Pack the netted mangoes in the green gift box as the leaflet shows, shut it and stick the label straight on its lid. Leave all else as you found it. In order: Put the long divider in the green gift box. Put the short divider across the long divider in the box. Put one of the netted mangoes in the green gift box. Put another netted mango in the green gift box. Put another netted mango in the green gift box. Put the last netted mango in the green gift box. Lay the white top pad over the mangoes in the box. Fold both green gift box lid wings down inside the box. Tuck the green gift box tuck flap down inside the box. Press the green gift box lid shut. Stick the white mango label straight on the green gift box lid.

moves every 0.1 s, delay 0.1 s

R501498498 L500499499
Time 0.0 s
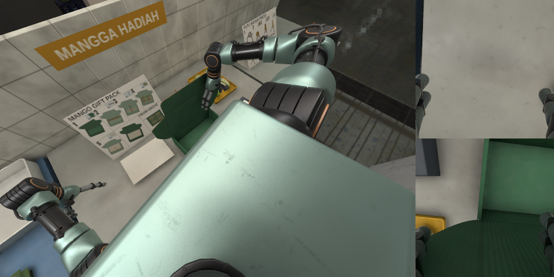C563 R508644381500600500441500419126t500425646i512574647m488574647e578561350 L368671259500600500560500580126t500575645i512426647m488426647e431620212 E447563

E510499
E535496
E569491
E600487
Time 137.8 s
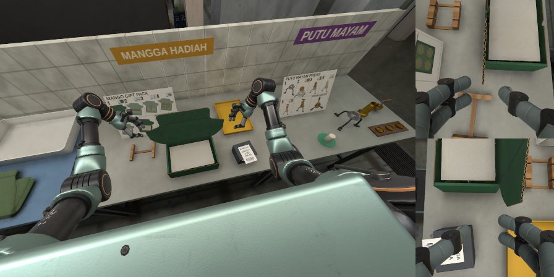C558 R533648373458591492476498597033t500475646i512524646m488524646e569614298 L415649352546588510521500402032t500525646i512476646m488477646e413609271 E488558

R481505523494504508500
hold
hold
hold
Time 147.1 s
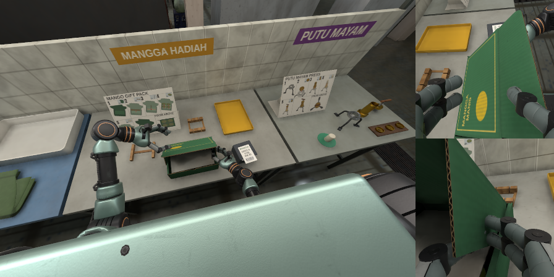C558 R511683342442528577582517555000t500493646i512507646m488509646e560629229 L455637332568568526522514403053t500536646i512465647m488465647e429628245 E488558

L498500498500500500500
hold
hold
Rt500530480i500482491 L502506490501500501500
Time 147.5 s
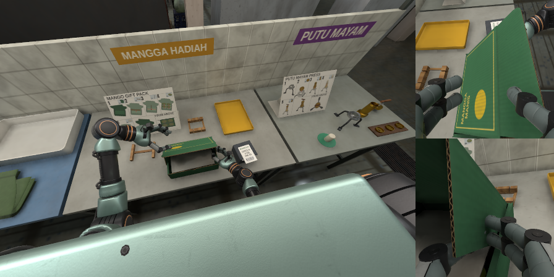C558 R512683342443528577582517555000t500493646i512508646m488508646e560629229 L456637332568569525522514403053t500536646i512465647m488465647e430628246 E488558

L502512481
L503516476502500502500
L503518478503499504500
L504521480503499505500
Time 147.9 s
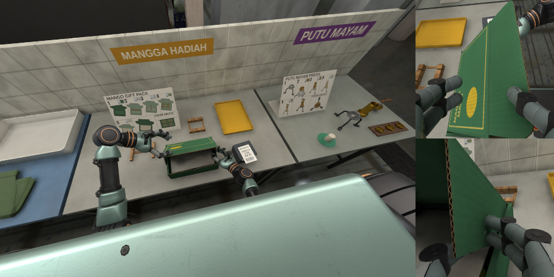C558 R512684342443529577582517555000t500493646i512508646m488509647e561629229 L457643324566570528522517404052t500534646i512465647m488465647e432630235 E488558

L504523484502499506500
L503526490503499507500
L502528497503499507500t500505501
L500527505503499506500
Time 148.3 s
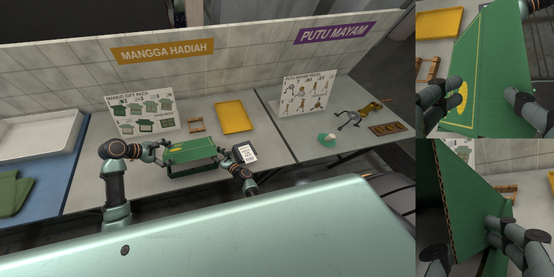C558 R511684342442528577582516555000t500493646i512507646m488510647e560629229 L458653321559574531522523405051t500533645i512465647m488465647e439632227 E488558

L498524513502499504500t500505501
Ri500483493m500478490 L497521515501499503500
L496518514
L496516512t500499500
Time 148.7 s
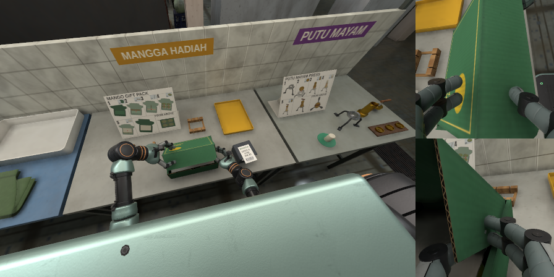C558 R511684343442528577582516555000t500493646i512507646m488509647e560629230 L457661325556576532522524405057t500539646i512465647m488465647e440632231 E488558

L496514510t500498500
L497511508t500497500
L497508507
L498505504i500502500m500502500
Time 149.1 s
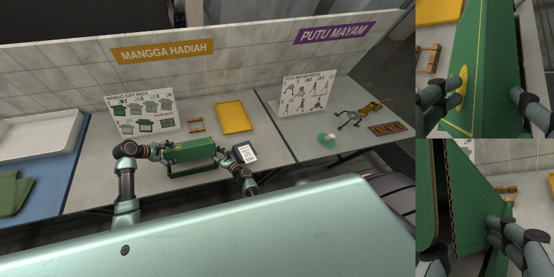C558 R511684343442528577582517555000t500493646i512508646m488509647e560629230 L456666329556577533522525405056t500538646i512465647m488465646e440631233 E488558

Rt500523486i500487494m500484493 L499502502501500500500t500494499i500505499m500505499
Rt500508496i500495498m500494498
Rt500499500i500501500m500501500
Rt500498500i500502500m500502500 Li500501500m500504500
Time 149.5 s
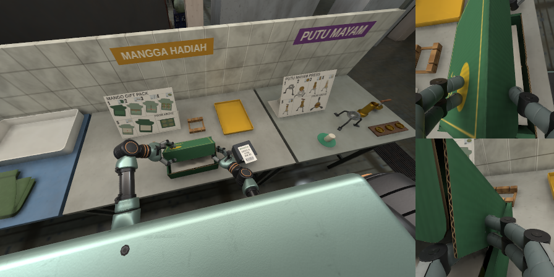C558 R511683343442528577582517555000t500492647i512508647m488510647e560629230 L456666330556576533521525406052t500537645i512470646m488466646e440631234 E488558

Rt500497500i500503500m500504500 Lt500496499
Rt500497499i500504500m500504500 Lt500498500i500499501m500502500
Rt500488499i500512500m500511500 Lt500499500i500498500
Rt500490499i500512499m500511499 Lm500502500
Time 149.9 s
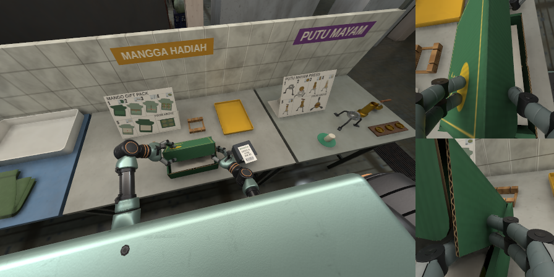C558 R511683343442528576581517556010t500487646i512514647m488515647e560629230 L456666330556576533522525406053t500537645i512469646m488465646e440631234 E488558

Ri500507500m500508500 Lt500499500i500498500m500501500
Ri500501500m500501500 Lt500499500
Rm500497500 Lt500498500m500503500
Ri500498500 Lt500497500i500501500
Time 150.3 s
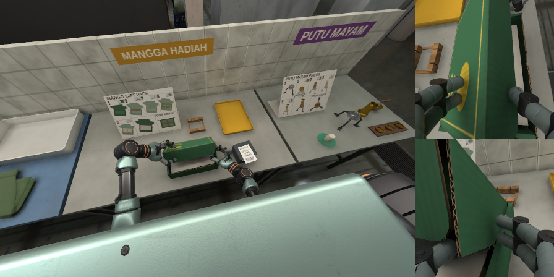C558 R511683343442528576581517556025t500480645i512521647m488522647e561629230 L456666330556576533522525406054t500538645i512467646m488465646e440631234 E488558

R500499497 Lt500496500i500502500m500504500
R502499484
R505498471
R515494469 Lt500497500i500499500m500503500
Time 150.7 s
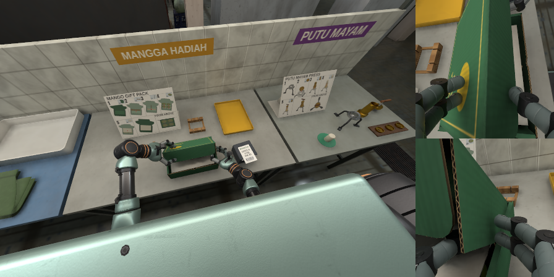C558 R512683337442528576581517556023t500479645i512519646m488519646e561628224 L456666330556576533522525406053t500537645i512469646m488466647e440631234 E488558

R528490475 Lt500498500m500502500
R539488484 Lt500499500m500501500
R543488490 Li500498500
R528491496
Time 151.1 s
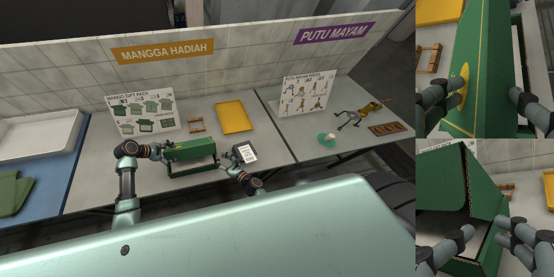C558 R525679330441528576581517556023t500479645i512519646m488519646e576623218 L456666330556576533522525406054t500538646i512468646m488465647e440631234 E488558

R510496499 Li500499500m500503499
Lt500497500i500501500m500504499
Lt500496499i500502500
Lm500504500
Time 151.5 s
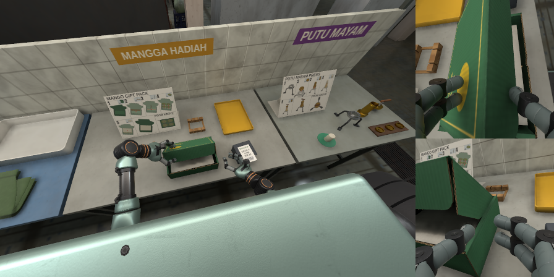C558 R529678329441528576581517556023t500479645i512519646m488519646e579622217 L456666330556576533522525406054t500538645i512468646m488466646e440631234 E488558

Li500502500
R500500500 Li500501500
R500501501 Lt500497500m500503500
Lt500498500i500499500
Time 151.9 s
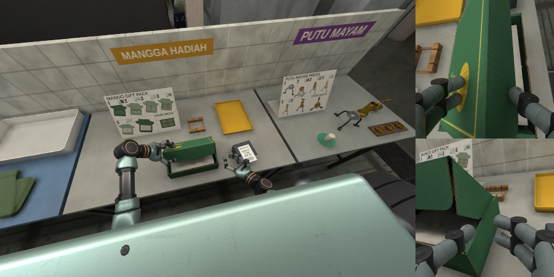C558 R529678329442528576581517556023t500479645i512519646m488519646e578622217 L456666330556576533522525406053t500537645i512469646m488465647e440631234 E488558

Lt500499500m500502499
Li500498500
Li500499500m500502500
Rt500496500i500504500m500504500 L499503498503500501500t500497500m500503500
L500508495507499502500t500495500i500502500m500505500
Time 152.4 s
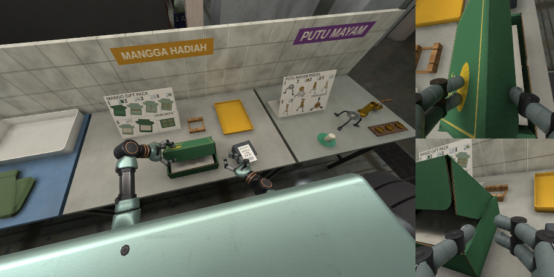C558 R529678329442528576581517556023t500479645i512519646m488519646e578622218 L456666330556576533522526406055t500538645i512468646m488465646e440631233 E488558

Rt500497500 L501514491512499503500
L502519488515500503500
L502523486518500504500t500497500m500503500
L502525487520500504500t500499500i500499500m500502500
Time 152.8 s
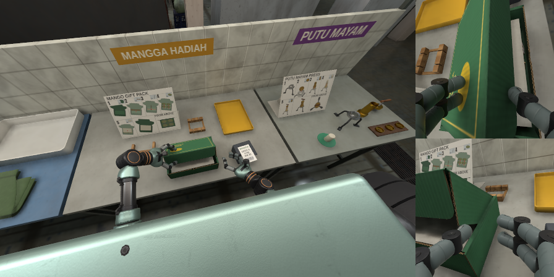C558 R529678329442528576581517556030t500476646i512523647m488523647e578622218 L457673326552570549520546413052t500537645i512469646m488466646e443632220 E488558

L502525489519500504500i500498500m500501500
L501521493515500504500t500501500
L501516495510499503500t500499500i500499500m500501500
L501510495t500499500i500501500m500501500
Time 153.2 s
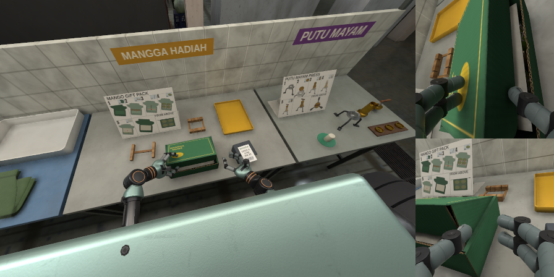C558 R529678329442528576581517556030t500476646i512523647m488523647e578622218 L458682323548561563517564425054t500538645i512468646m488465647e445630210 E488558

L501505494498500499500t500501500i500499500m500498500
L501500494491500497500t500503500i500497500m500498500
L501497494486500497500t500502500i500498500m500501500
L501495494485500497500t500502500i500497500m500502500
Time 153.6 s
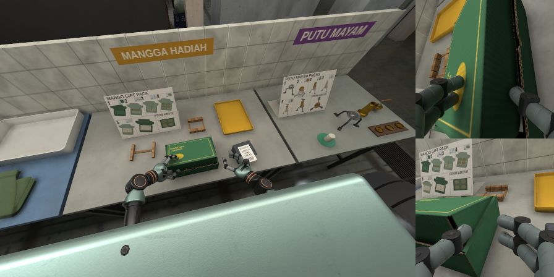C558 R529678329442528576581517556030t500476646i512523647m488523647e579622218 L458682320550564559519558421061t500541645i512467646m488459647e445630210 E488558

L502497493486500497500t500506500i500490500m500498499
L502502491489500497500t500504500
L502509491495500499500
L502517491503500501500
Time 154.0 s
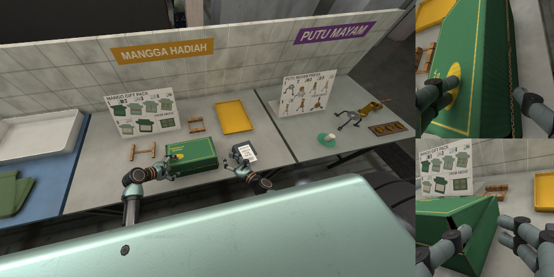C558 R529678329442528576581517556030t500476646i512523647m488523647e579622217 L459683317552571547521543412073t500545645i512458646m488451646e445631212 E488558

L502522492509500502500m500507500
L501524494513500502500m500508500
L501522496512500502500t500497500i500503500m500504501
R500499499 L500518498508500502500t500493500i500505500m500506501
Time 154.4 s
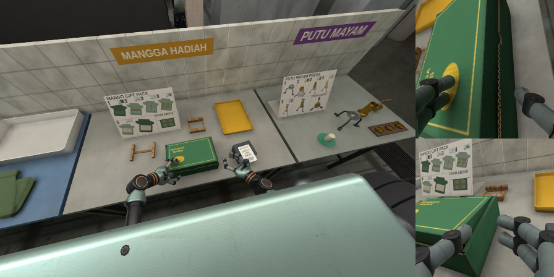C558 R529678329442528576581517556030t500476646i512523647m488523647e579622218 L459691315550566556519555419074t500544645i512457646m488451646e446630208 E488558

L500513498t500494500
L500507499499500500500t500495499i500504500m500507500
L500503500497500500500t500504500i500497500m500509500
Lm500510500
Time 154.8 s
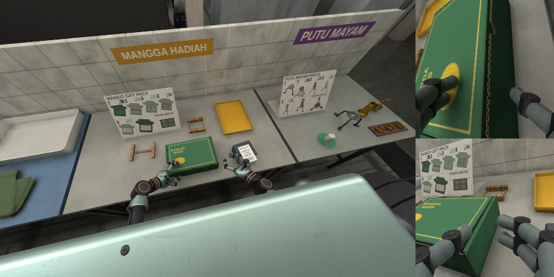C558 R529678329442528576581517556030t500476646i512523647m488523647e579622218 L459695315550564558518558420065t500539645i512461646m488451646e446630208 E488558

Lm500511500
Lm500511500
Lm500512500
R504499503503498495500 L500495499m500512500
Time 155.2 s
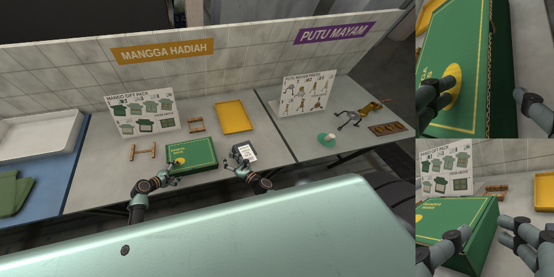C558 R529678329442528576581517556030t500476646i512523647m488523647e579622217 L459695315549565558518558420069t500543645i512458646m488456646e446630208 E488558

R512499511508494484500 L500484499
R519499519513490475500 L498471497499500502500t500501500m500503500
R524499524516487469500 L494459493496500507500m500495500
R527499526517486465500 L484459485493500512500m500493500
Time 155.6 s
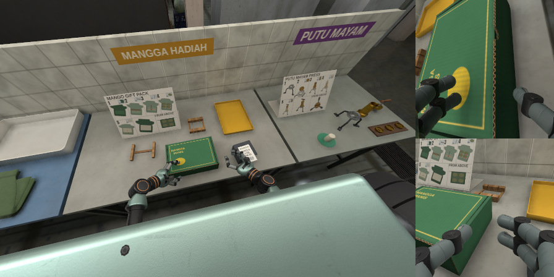C558 R535678335442533574576489565030t500476646i512523647m488523647e586622224 L459687314548567557517557419066t500544645i512458646m488464646e447629205 E488558

R528499527518487464500 L471473472491499517500
R527499526518487465500 L461488462490499520500
R526499526518487465500 L457494458489500520500
R527499526518487464500 L456495457489500520500
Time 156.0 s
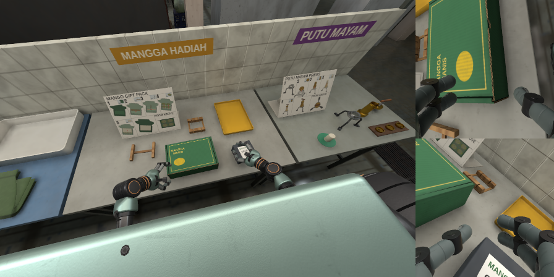C558 R548679348447544573537434566030t500476646i512523647m488523647e594621234 L443677299526585546503546411069t500544645i512458646m488458646e442626195 E488558

R527500526517487464500 L457493458489500521500
R525499525516488466500 L460491461489500520500
R523499522515489469500 L465490465490500518500
R517500515511492477500 L473492474492500514500
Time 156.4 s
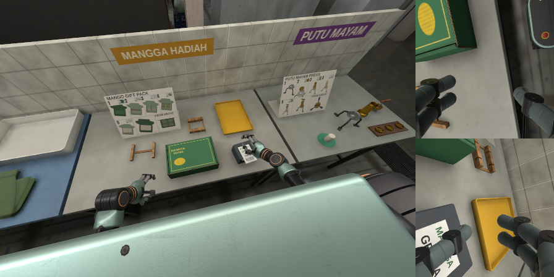C558 R559679358457549576487414549030t500476646i512523647m488523647e598621241 L426674283500595532492532405069t500544645i512458646m488458646e432620185 E488558

R508500507506496488500 L486496486496500508500
hold
hold
L500500500
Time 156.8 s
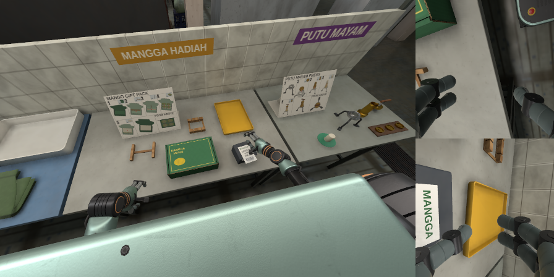C558 R561679360459550577476413544030t500476646i512523647m488523647e599621243 L423673279494596528490528404069t500544645i512458646m488458646e431619183 E488558

hold
hold
L499501500
hold
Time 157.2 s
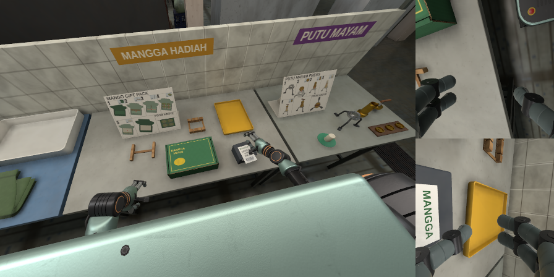C558 R561679360460550577477413544030t500476646i512523647m488523647e599621243 L422673279494596528490528404069t500544645i512458646m488458646e431619184 E488558

hold
hold
B497502498
B488507491
R499498498 B475515480
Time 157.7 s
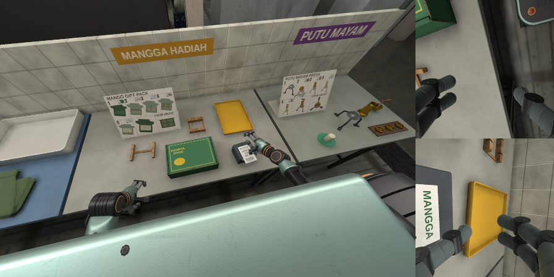C558 R561679359459550576477413544030t500476646i512523647m488523647e598621241 L422674279494596528490527404069t500544645i512458646m488458646e430619182 E488558

B463522471
B455527465
B451529462
B454527464
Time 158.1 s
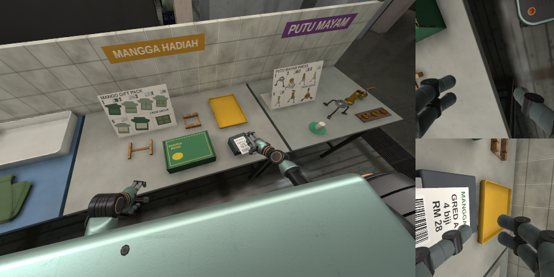C558 R561679359459550577477413544030t500476646i512523647m488523647e598621237 L422673279494596528490528404069t500544645i512458646m488458646e428619180 E488558

B462523470
B474516479
B489507490
hold
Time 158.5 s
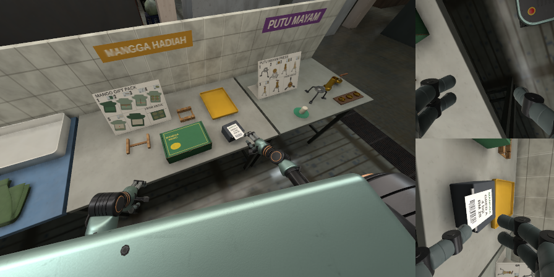C557 R561678362460549577477413543030t500476646i512523647m488523647e599621246 L423674281494596529490528405069t500544645i512458646m488458646e432620187 E488558

hold
hold
hold
hold
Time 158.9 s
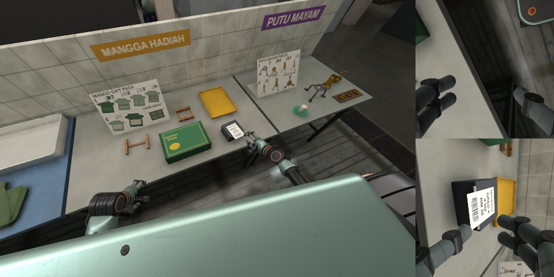C558 R561679360459550577477413544030t500476646i512523647m488523647e598621241 L422674279494596528490527404069t500544645i512458646m488458646e430619182 E488558

hold
hold
hold
hold
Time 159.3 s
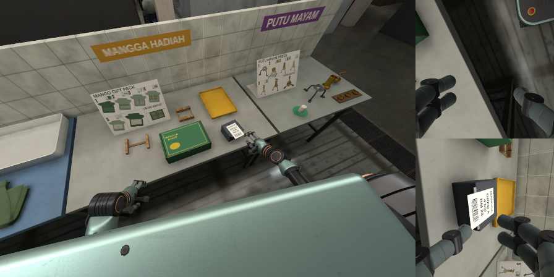C558 R561679360460550577477413544030t500476646i512523647m488523647e599621243 L422674280494596528490528404069t500544645i512458646m488458646e431619184 E488558

hold
R498514507
R495529515500499500500
R492533521
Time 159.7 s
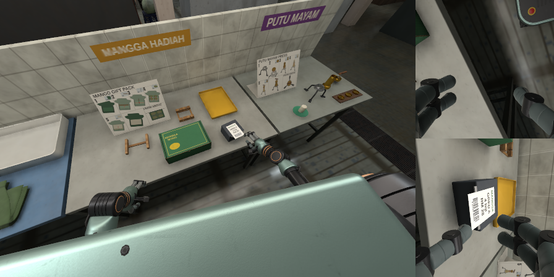C558 R560683363459550577477413544030t500476646i512523647m488523647e593624247 L422674280494596528490528404069t500544645i512458646m488458646e431620184 E488558

R492530522
R491521522
R489513520
R491506515
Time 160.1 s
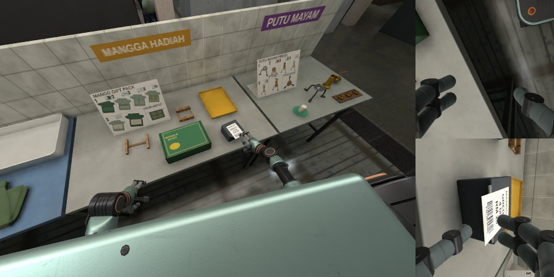C558 R557694372459549576477413544030t500476646i512523647m488523647e584627258 L422674279494596528490528404069t500544645i512458646m488458646e431619183 E488558

R494503510t500504500i500496500m500496500
R497501505t500505500i500495500m500495500
R498501503t500505500
Rt500505500i500495500m500495500
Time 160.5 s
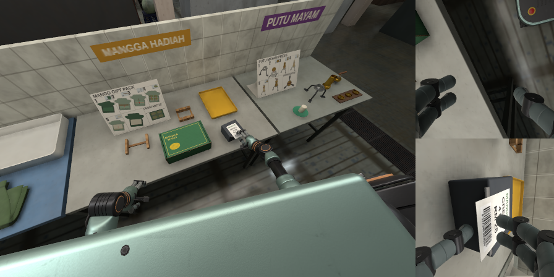C558 R554696376459550576476413544022t500480645i512519647m488519647e581628262 L422674280494596528490528404069t500544645i512458646m488458646e431619184 E488558

Rt500505500i500495500m500495500
Rt500505500i500495500m500495500
Rt500505500i500495500m500495500
Rt500505500i500495500m500495500
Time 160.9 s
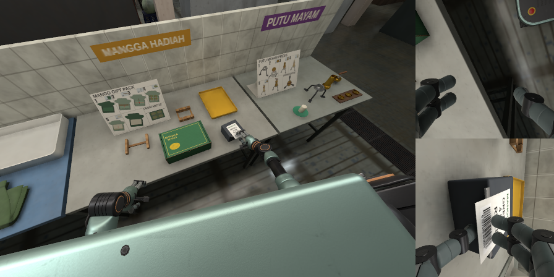C558 R554696376459550576476413544011t500486645i512514647m488514647e581628262 L422674280494596528490528404069t500544645i512458646m488458646e431619184 E488558

Rt500505500i500495500m500495500
Rt500505500i500495500m500495500
Rt500505500i500495500m500495500
Rt500503500i500498500m500497500
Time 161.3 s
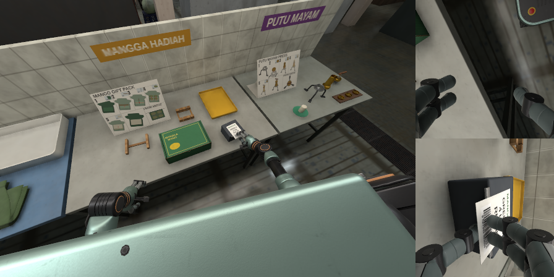C558 R554696376459550576476413544002t500491646i512509647m488509647e581628262 L422674280494596528490528404069t500544645i512458646m488458646e431619184 E488558

Rt500505497i500496498m500496498
Rt500511494i500491496m500491496
R501500499t500515492i500487494m500487494
Rm500488494
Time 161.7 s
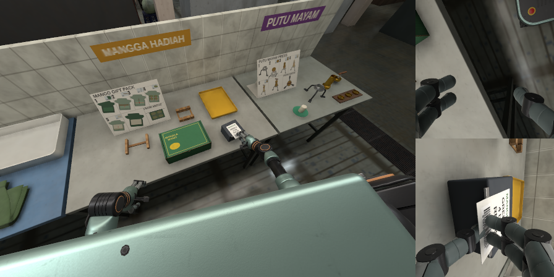C558 R554695377459550576477413544000t500493645i512508646m488508647e581628262 L422674280494596528490528404069t500544645i512458646m488458646e431619184 E488558

Rm500487494
Ri500487494
hold
R502496496
